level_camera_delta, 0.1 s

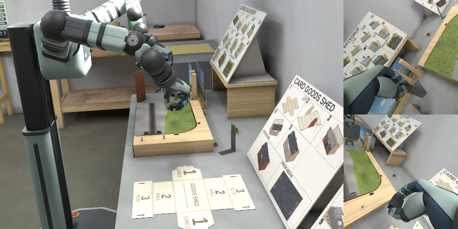R -9 399 1148, -14 95 27, 89 0 46, 26, tips 13 17 105, 19 55 105, 5 55 105, -9 37 47. L -45 415 1697, 8 100 -2, -98 9 17, 0, tips 13 -35 105, 20 -45 105, 5 -46 105, -8 -32 49. Base. Camera 590, -2 35 94, 100 5 0

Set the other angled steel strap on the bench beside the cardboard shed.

R500500501500500500485t501509499i499495499m500496499r500500500 L500500501500500500501t501488496i498506497m499505498r500500501 B499482500
